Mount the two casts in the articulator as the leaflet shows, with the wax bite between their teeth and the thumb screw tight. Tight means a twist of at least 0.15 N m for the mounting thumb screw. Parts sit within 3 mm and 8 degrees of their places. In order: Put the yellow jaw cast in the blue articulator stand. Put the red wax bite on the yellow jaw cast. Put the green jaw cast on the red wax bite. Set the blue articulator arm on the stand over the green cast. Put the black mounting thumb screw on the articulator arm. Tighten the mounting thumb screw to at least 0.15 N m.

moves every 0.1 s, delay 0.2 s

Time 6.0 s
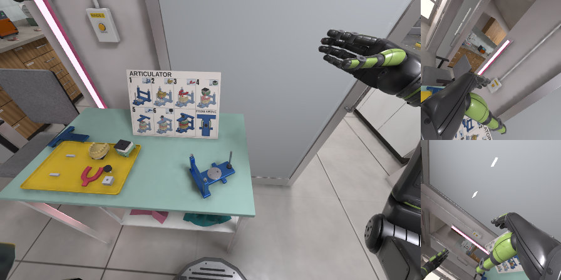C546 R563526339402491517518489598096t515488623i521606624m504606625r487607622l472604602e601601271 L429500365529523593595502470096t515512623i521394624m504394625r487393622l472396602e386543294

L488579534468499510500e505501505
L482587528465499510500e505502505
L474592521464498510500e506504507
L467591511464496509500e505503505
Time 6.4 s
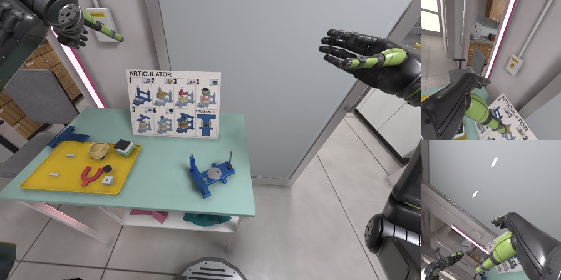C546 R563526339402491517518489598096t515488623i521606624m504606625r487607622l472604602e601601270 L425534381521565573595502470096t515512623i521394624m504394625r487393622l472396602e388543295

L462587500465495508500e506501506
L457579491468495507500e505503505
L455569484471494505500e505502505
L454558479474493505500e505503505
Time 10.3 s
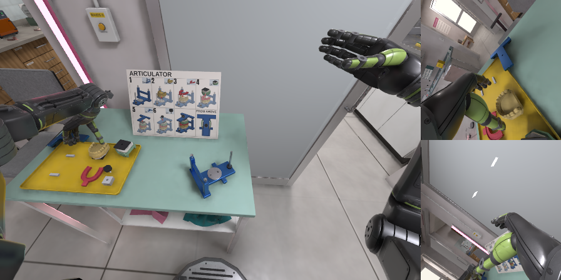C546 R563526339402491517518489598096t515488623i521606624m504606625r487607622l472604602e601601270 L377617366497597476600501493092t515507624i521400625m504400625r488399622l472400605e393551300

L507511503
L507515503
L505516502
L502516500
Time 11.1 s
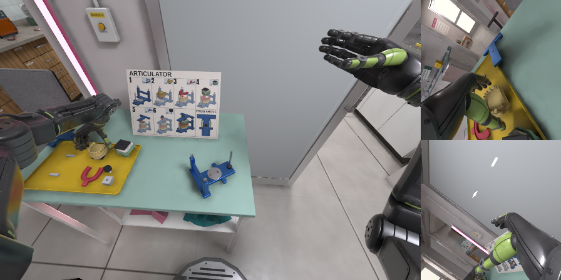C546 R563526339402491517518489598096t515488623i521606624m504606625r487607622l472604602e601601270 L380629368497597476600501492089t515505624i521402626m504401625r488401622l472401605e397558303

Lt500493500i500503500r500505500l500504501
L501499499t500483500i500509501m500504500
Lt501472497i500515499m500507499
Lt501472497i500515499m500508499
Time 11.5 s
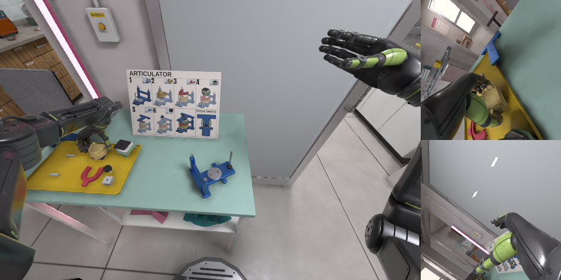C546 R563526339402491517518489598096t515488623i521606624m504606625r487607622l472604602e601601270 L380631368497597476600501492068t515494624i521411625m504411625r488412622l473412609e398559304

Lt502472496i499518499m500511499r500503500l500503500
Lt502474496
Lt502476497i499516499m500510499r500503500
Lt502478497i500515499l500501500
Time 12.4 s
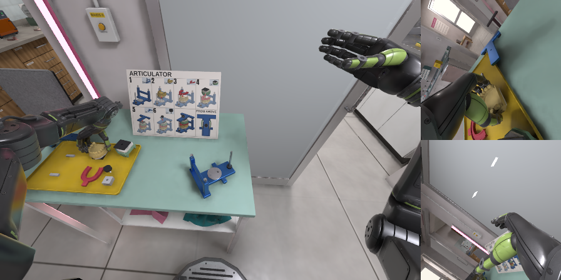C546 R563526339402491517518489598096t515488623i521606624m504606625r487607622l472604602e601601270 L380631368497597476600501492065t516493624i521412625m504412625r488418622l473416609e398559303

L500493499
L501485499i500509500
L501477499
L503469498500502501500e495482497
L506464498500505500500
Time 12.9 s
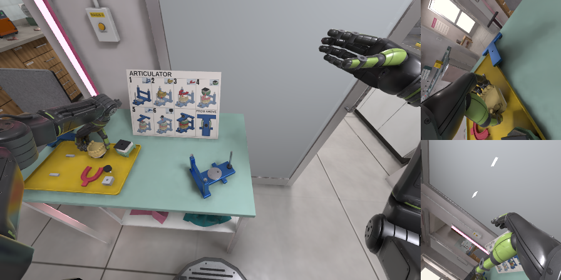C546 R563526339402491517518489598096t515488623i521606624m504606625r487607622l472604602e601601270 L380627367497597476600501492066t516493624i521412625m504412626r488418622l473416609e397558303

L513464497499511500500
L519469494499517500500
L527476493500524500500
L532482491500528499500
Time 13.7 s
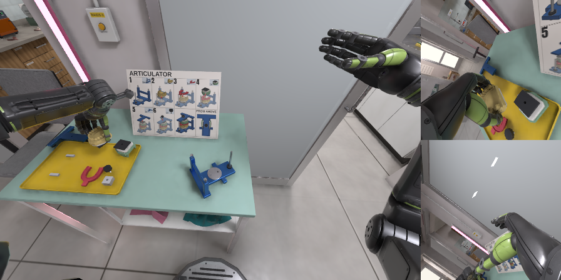C546 R563526339402491517518489598096t515488623i521606624m504606625r487607622l472604602e601601270 L396606364484597481580502440066t516493624i521412625m504412626r488418622l473416609e386544293

L534487490500531500500
L533488490500531499500
L533489490500531499500e492496488
L534490490500531499500e494496490
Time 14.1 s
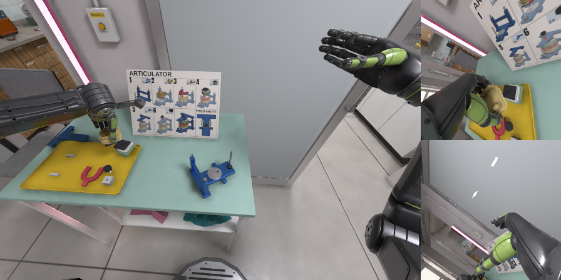C546 R563526339402491517518489598096t515488623i521606624m504606625r487607622l472604602e601601270 L411601360477597490544501410066t516493624i521412625m504412626r488418622l473416609e381543286

L534490490500532499500t500486499m501506499e494498490
L533491489499532500500e495501492
L532491490500531500500e496498493
L533493490500531499500i499509500
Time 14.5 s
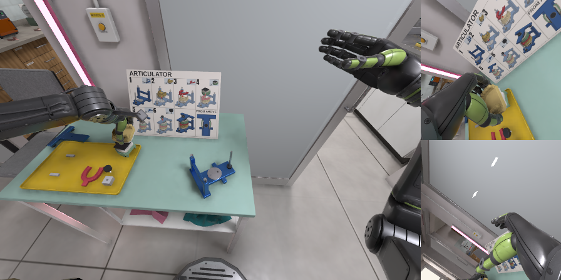C546 R563526339402491517518489598096t515488623i521606624m504606625r487607622l472604602e601602270 L425598356475597501497501400066t516493624i521412625m504412625r488418622l473416609e377542281

L532493490500532499500
L532493490500532499500
L532495490500531499500
L531496490500531499500
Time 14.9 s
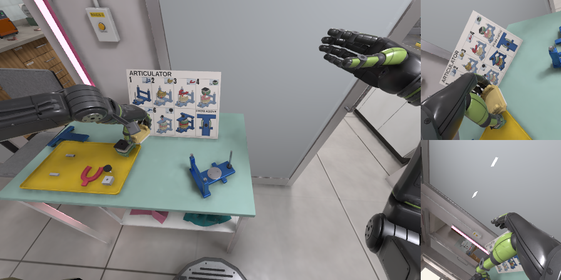C546 R563526339402491517518489598096t515488623i521606624m504606625r487607622l472604602e601601271 L439595352478597513451500413066t516493624i521412625m505412625r488418622l473416609e376541279

L532497491500532500500
L532497491500532500500
L531498491500531499500e509498514
L531498491500531499500e512498517
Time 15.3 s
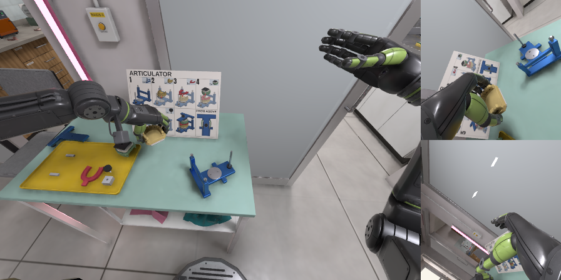C546 R563526339402491517518489598096t515488623i521606624m504606625r487607622l472604602e601601271 L454594349486597521416500446066t516493624i521412625m505412625r488418622l473416609e377541281

L531499491500531500500e514501520
L531500491500532500500e516505522
L531499492501532500500e519507524
L531499492501531500500e522508525
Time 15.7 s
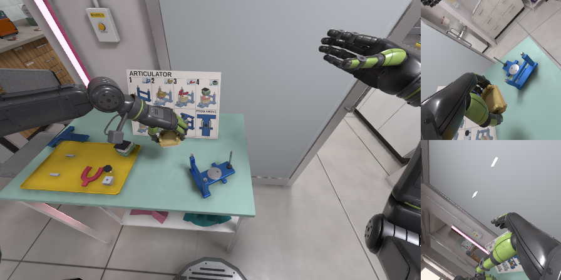C546 R563526339402491517518489598096t515488623i521606624m504606625r487607622l472604602e601602270 L468594345497597524400500490066t516493624i521412625m505412625r488418622l473416609e382541288

L531499491500532500500e527507527
L531499491500532500500e530507527
L532498492500532499500e534506527
L532499492500532499500
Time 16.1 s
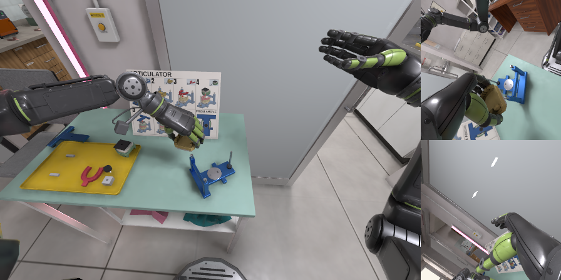C546 R563526339402491517518489598096t515488623i521606624m504606625r487607622l472604602e601601270 L482595341509597522407500537066t516493624i521412625m505412625r488418622l473416609e392544299

L531500492500531500500
L528501492501528500500
L523503494501524500500
L517505495500518500500
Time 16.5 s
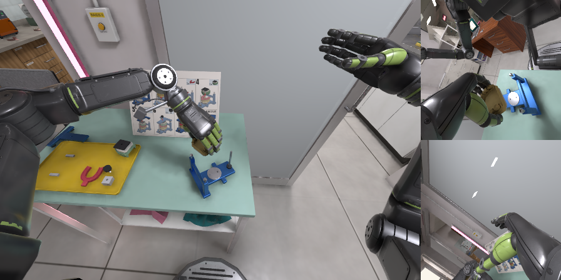C546 R563526339402491517518489598096t515488623i521606624m504606625r487607622l472604602e601601270 L496595337518597515434501575066t516493624i521412625m505412625r488418622l473416609e408547310

L510505496500510500500e519501507
L504504497500505500500
hold
L498500499
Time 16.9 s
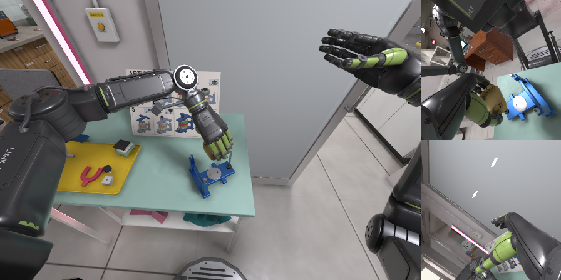C546 R563526339402490517518489598096t515488623i521606624m504606625r487607622l472604602e601601270 L502597336521597510454501589066t516493624i521412625m505412625r488418622l473416609e419549315

hold
hold
hold
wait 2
L498499499
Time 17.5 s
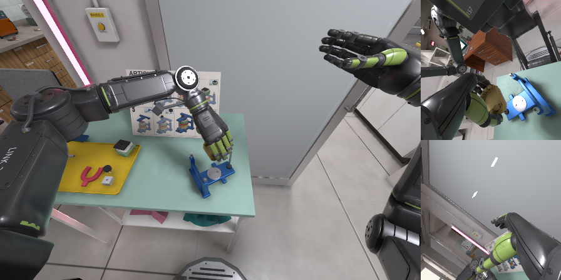C546 R563526339402491517518489598096t515488623i521606624m504606625r487607622l472604602e601601270 L502598336521597510454501589066t516493624i521412625m505412625r488418622l473416609e420549315

hold
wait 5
L497502498501501499500
L495506496502501498500
L494514495503501497500
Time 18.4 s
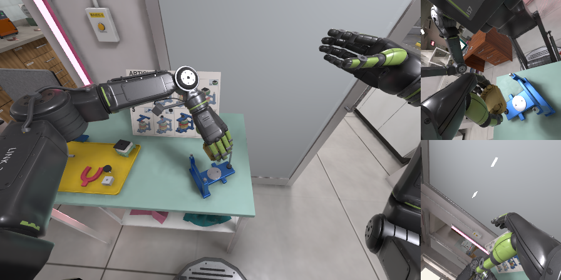C546 R563526339402490517518489598096t515488623i521606624m504606625r487607622l472604602e601601270 L502598336521597510454501589066t516493624i521412625m505412625r488418622l473416609e420549315

L493520495503501497500
L494527496502501498500
L497530497501500498500e497516498
L499531498e502514500
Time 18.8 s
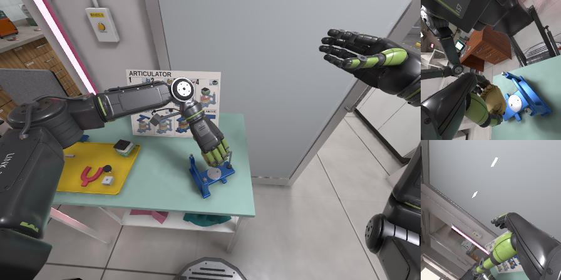C546 R563526339402491517518489598096t515488623i521606624m504606625r487607622l472604602e601601270 L500606334525596513456499590066t516493624i521412625m505412625r488418622l473416609e416553314

L499528499
L499522499
L499513499
L499505498
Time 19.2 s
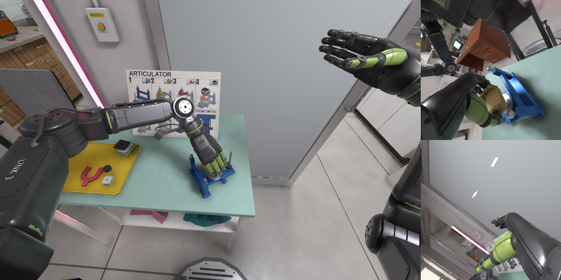C546 R563526339402491517518489598096t515488623i521606624m504606625r487607622l472604602e601601270 L500619334526596513456500590066t516493624i521412625m505412625r488418622l473416609e416560313

hold
Li500509500m499506499
hold
hold
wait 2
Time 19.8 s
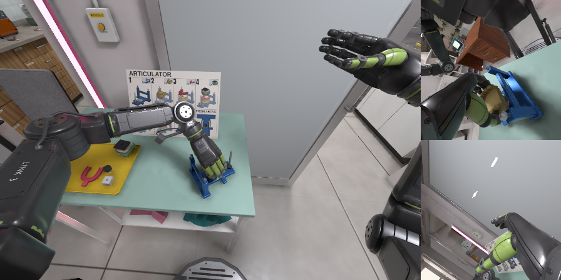C546 R563526339402491517518489598096t515488623i521606624m504606625r487607622l472604602e601601270 L500622334527595514456499590066t516493624i521412625m504412625r488418622l473416609e416562313

hold
L499500499
L499502499
L500503499
L500503499500500501500
L499503500
L499503499
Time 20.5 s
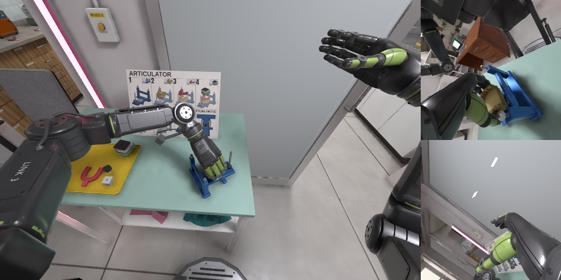C546 R563526339402491517518489598096t515488623i521606624m504606625r487607622l472604602e601601270 L500623334527595514456499590066t516493624i521412625m504412625r488418622l473416609e417563313

L500503499
L500503499
L499502499
L499503498
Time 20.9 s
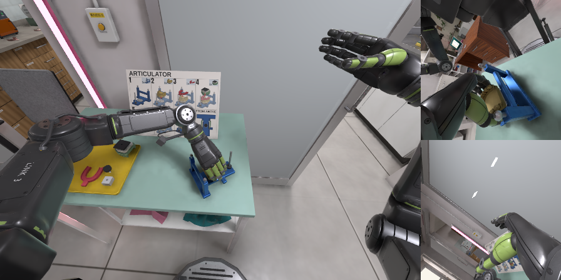C546 R563526339402491517518489598096t515488623i521606624m504606625r487607622l472604602e601601270 L500625334526596513456499590066t516493624i521412625m504412625r488418622l473416609e417564313

L499504499
L499505499
L499498499
L499498499
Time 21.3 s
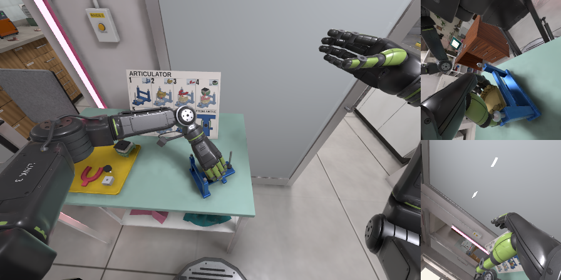C546 R563526339402491517518488598096t515488623i521606624m504606625r487607622l472604602e601601270 L500626335526596514456499590066t515494624i521413625m503413625r488418622l473416609e418564314

hold
hold
hold
hold
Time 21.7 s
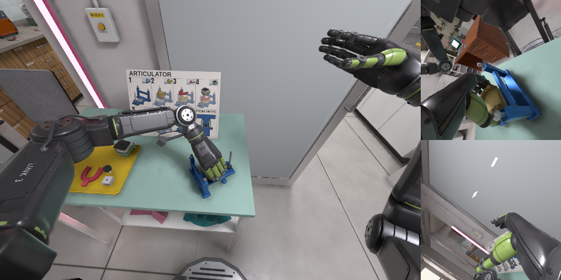C546 R563526339402491517518489598096t515488623i521606624m504606625r487607622l472604602e601601270 L500625334526596513456499590066t515494624i521413625m503413625r488418622l473416609e418564313

hold
hold
Lt501486500i500507500m500504500
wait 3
L500501498t501484499i500509500m501505499
L500502497
L500503497
L499504499
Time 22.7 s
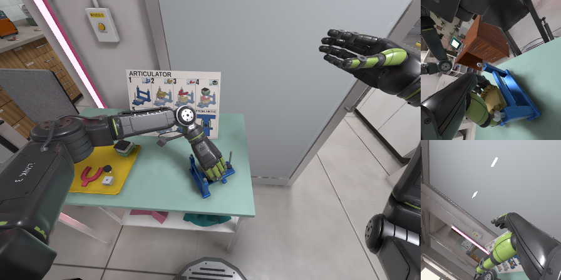C546 R563526339402491517518489598096t515488623i521606624m504606625r487607622l472604602e601601270 L501626334526596514456499590066t515494624i521413625m504413625r488418622l473416609e417564313

L499503499
hold
L498502499
hold
hold
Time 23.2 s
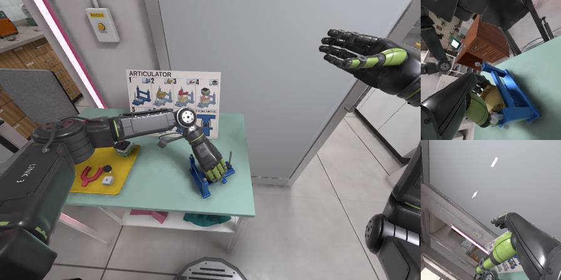C546 R563526339402491517518489598096t515488623i521606624m504606625r487607622l472604602e601601270 L501627334526596514456499590066t515493624i521413625m504412625r488418622l473416609e418565313

hold
hold
Lt501486500i500508500m500505500
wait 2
L499501499t501493500i500504500m500502500
L499499499t500499500i500500501m501500500
L499498499t500502500i500498500m500498500r500498500l500498500
Lt500504500i500496500m500496500r500495500
L499496499t500510500i500490500m500489500r500485500l500487497
L499492499t500511500i500490500r500486500l500487496
L499485499t500507500m500494500r500489500
L499478499l500497498
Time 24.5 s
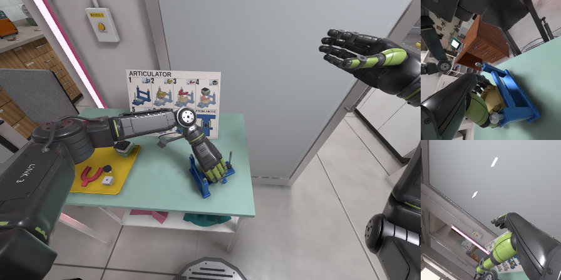C546 R563526339402490517518489598096t515488623i521606624m504606625r487607622l472604602e601601270 L501626334526596513456499590077t515499624i521407626m504407625r488411622l472411609e418565313

L499470500e499484502
L499463500e499481502
L499459499e498480501
L498460499499499499500e497482500
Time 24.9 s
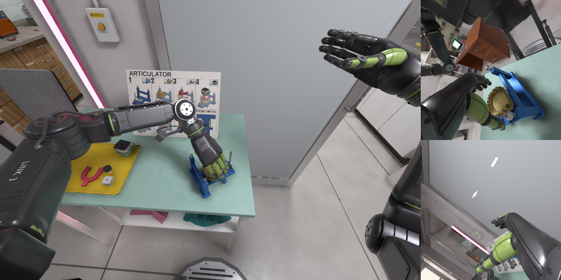C546 R563526339402491517518489598096t515488623i521606624m504606625r487607622l472604602e601601270 L501618334526596514456499590091t515506624i521400625m504401625r488400622l473404606e417561313

L494464500499495499500e492482498
L490469500500491500500t500494500i500506500m500507500r500505500l499506502e487485495
L483478499500484501500t500488500i500512500m500513500r500511500l499512503e478489490
L477487499499477500500t500489500i500511500m500513501r500511500l499513502e469492484
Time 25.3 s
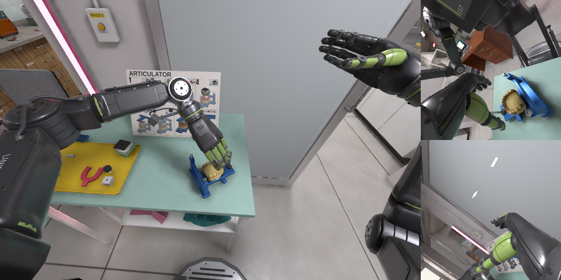C546 R563526339402490517518489598096t515488623i521606624m504606625r487607622l472604602e601601270 L500601334526596514453500588091t515506624i521400625m504401625r488400622l473404607e414552313

L472494499499472500500t500489500i500511500m500512501r500511500l500508499e463492478
L469497499499469501500t500489500i500511500m500512500r500511500l500504498
L469498500498469500500t500490500i500511500m500505500r500511500
L469499500498468500500t500492500i500505500m500505500r500505500l500501500
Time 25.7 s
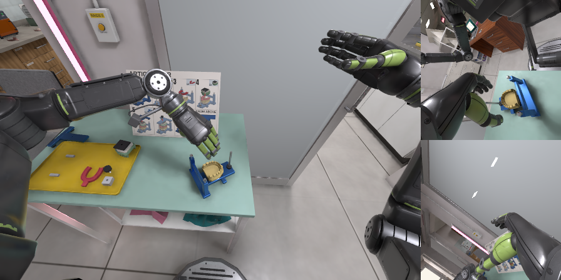C546 R563526339402490517518489598096t515488623i521606624m504606625r487607622l472604602e601601270 L490595335519596521427500569064t515493625i521414626m504416626r488413622l473420610e401547306

L470500500498468500500t500497500i500503500r500504500
L470499500499468500500t500501500m500501500e473491470
L470499500499468500500t500496499i500504499m500502499e478491472
L470498500498468500500t500498500i500501500m500501500e480494473
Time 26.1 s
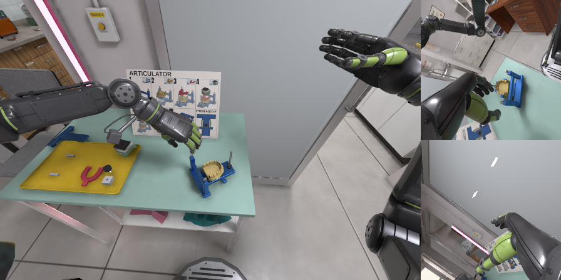C546 R563526339402491517518489598096t515488623i521606624m504606625r487607622l472604602e601601271 L477595336507597525404500527044t515483625i521423626m504424626r488423622l473422609e387545294

L470499500498468500500
L470499501498468500500
L470500501498468499500
L470500501499468499500
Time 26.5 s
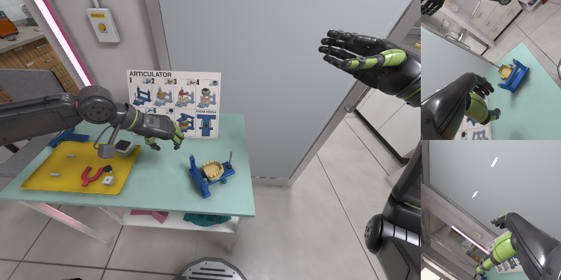C546 R563527339402491517518488598096t515488623i521606624m504606625r487607622l472604602e601602270 L463595337495597524402500479041t515481624i521425625m504425626r488424622l473422609e377543282

L469500501499468500500
L469500501499468500500
L470500502499468499500
L470502502499468499500
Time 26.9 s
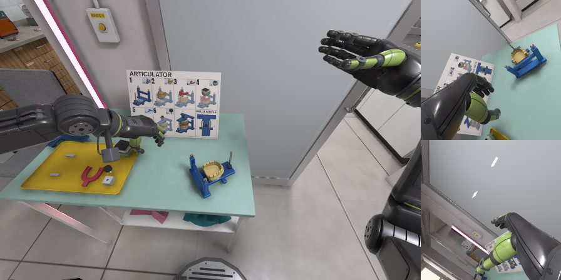C546 R563527339402491517518489598096t515488623i521606624m504606625r487607622l472604602e601602270 L450596338486597518423501436042t515482625i521425626m504425626r488424622l473422609e372545273

L470503502499468499500e499499496
L469504501499468500500
L469504501499467500500
L469506502500468499500
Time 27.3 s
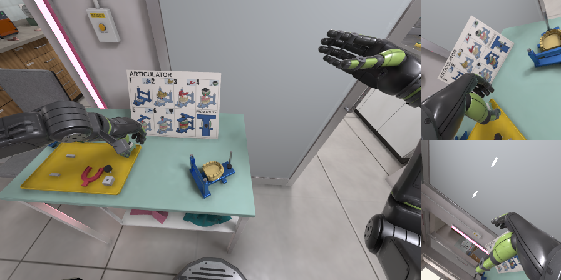C546 R563527339402491517518489598096t515488623i521606624m504606625r487607622l472604602e601602271 L436597339482598509462501408042t515482625i521425626m504425626r488424622l473422609e371546269

L469507502500468499500
L468508501500468500500
L469508502500468500500
L469509502500468499500e504497508
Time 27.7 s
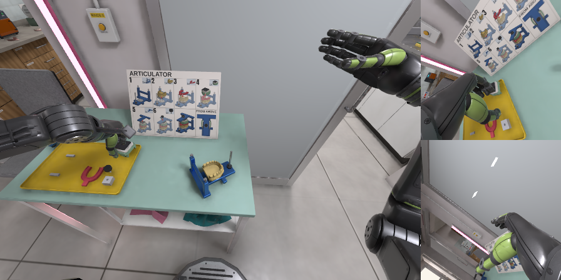C546 R563526339402491517518489598096t515488623i521606624m504606625r487607622l472604602e601601271 L422599340482598499510501400042t515482625i521425626m504425626r488424622l473422609e370547269

L468510501500468499500e504497508
L468509501500468500500
L469510501500468500500
L468511501501468500500
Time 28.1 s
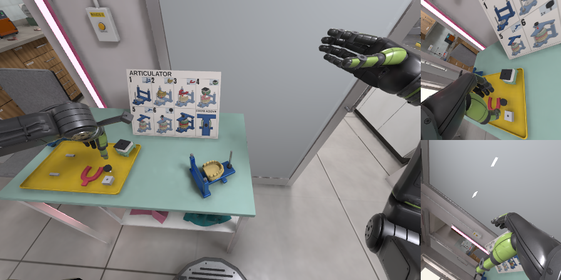C546 R563526339402491517518489598096t515488623i521606624m504606625r487607622l472604602e601601271 L408603341486599491555501417042t515482625i521425626m504425626r488424622l473422609e372546271

L468512501501468500500
L469512501501468501500
L472514500501471501500
L475517500501476500500
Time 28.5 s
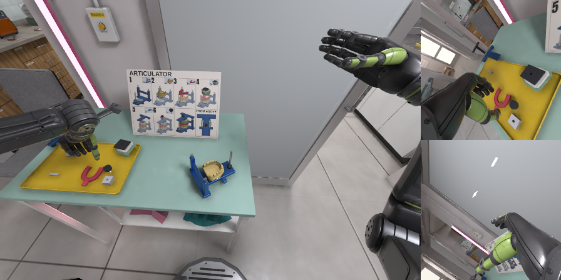C546 R563526339402491517518489598096t515488623i521606624m504606625r487607622l472604602e601601271 L395608342492599487588501452042t515482625i521425626m504425626r488424622l473422609e373547275

L482521499501483500500
L489525499500489501500
L495526499500494501500e505505509
L499523499
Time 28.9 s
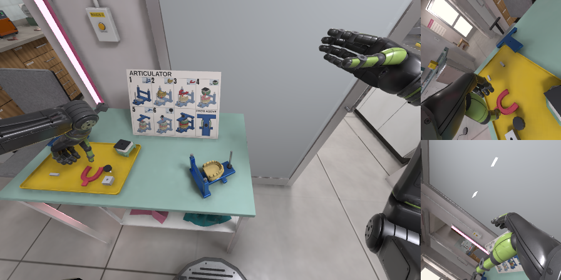C546 R563526339402491517518489598096t515488623i521606624m504606625r487607622l472604602e601601271 L384616342497599486599501487042t515481625i521425626m504425626r488424622l473422609e375550279

L501516499
L500511499
L500504499
hold
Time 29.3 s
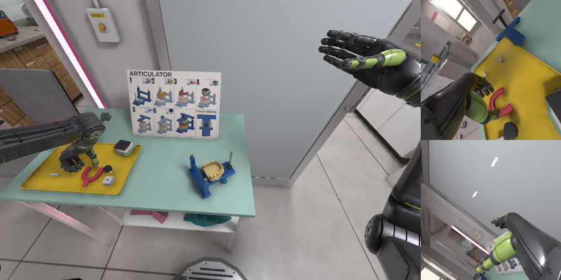C546 R563527339402491517518489598096t515488623i521606624m504606625r487607622l472604602e601602270 L383627342497599486600502492042t515481625i521425626m504425626r488424622l473422609e377553282

hold
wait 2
L502498499
hold
hold
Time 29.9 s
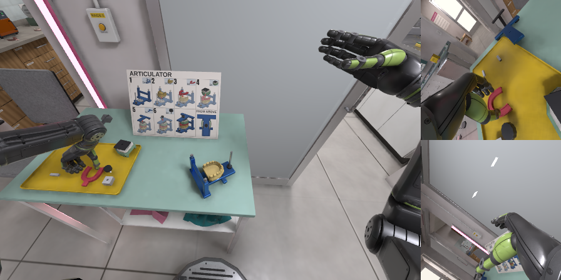C546 R563527339402491517518489598096t515488623i521606624m504606625r487607622l472604602e601602270 L383628342497599486600502492042t515481625i521425626m504425626r488424622l473422609e377554282

hold
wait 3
L500501499
L500504499
L499507499
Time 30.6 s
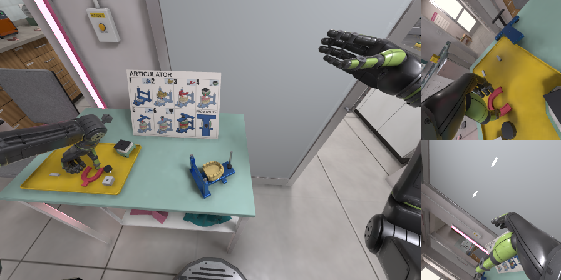C546 R563527339402491517518489598096t515488623i521606624m504606625r487607622l472604602e601602270 L383628342497599486600502492042t515481625i521425626m504425626r488424622l473422609e377554282

L499509499
L499508499
L500505499
L500503499
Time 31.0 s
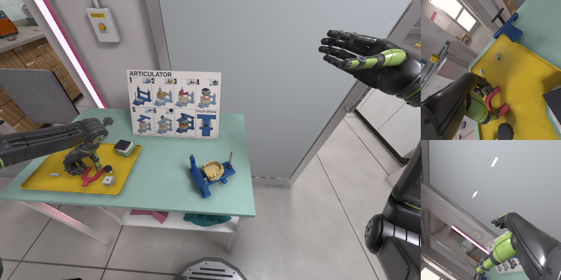C546 R563527339402491517518489598096t515488623i521606624m504606625r487607622l472604602e601602270 L383632342497599486600502492042t515481625i521425626m504425626r488424622l473422609e377555283

hold
L501500499
hold
hold
hold
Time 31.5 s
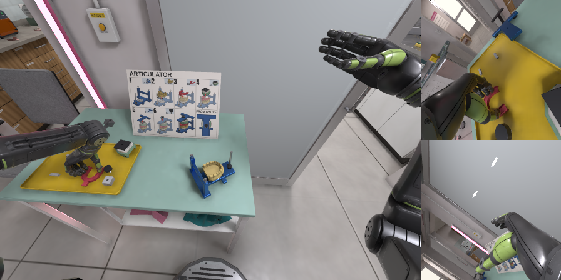C546 R563527339402491517518489598096t515488623i521606624m504606625r487607622l472604602e601602270 L383633342497599486600502492041t515481625i521425626m504425626r488424622l473422609e378555283

L497500499
L494500499t500501500
L490500499
L488499499i500498500
L489498499
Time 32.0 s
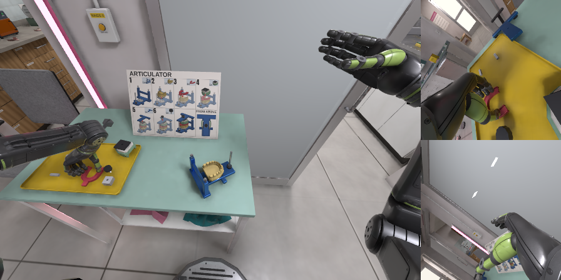C546 R563527339402491517518489598096t515488623i521606624m504606625r487607622l472604602e601602270 L381634343497599486600502492042t515482625i521426625m504425626r488424622l473422609e377556283

L493496500
L497491500
L500487499501500499500t500505500i500495500m500494500r500494500l500494500
L502489498t500517500i500483500m500484500r500482500l500486499
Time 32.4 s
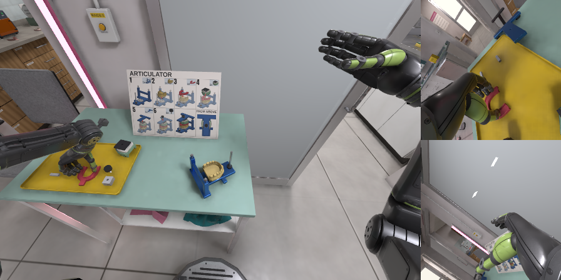C546 R563527339402491517518489598096t515488623i521606624m504606625r487607622l472604602e601602270 L377633343497599486600502492043t515482625i521424625m504425626r488424622l473422609e377555281

L502493499t500522500i500476500m500479500r500479500l500480496
L501496499500499500500t500519500m500481500r500483499
Lt500511499m500489499r500490499l500492497
Lm500495499l499496498
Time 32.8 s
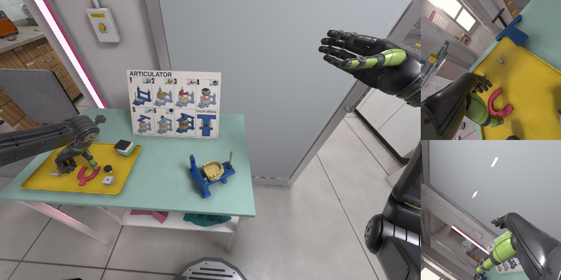C546 R563527339402491517518488598096t515488623i521606624m504606625r487607622l472604602e601602271 L377629343498599487600501492081t515501625i521403626m504407626r488405622l473404607e376554280

hold
L501499499
hold
hold
hold
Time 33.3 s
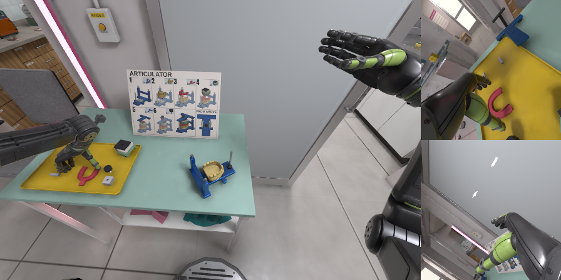C546 R563527339402491517518489598096t515488623i521606624m504606625r487607622l472604602e601602270 L378629343498599486600501493094t515508624i521399625m504399625r487398621l472400605e376554280

L501501500500498500500
L502504500500496500500
L503508500500495501500
L503511500500495501500e506502509
L502510499500497500500e505501508
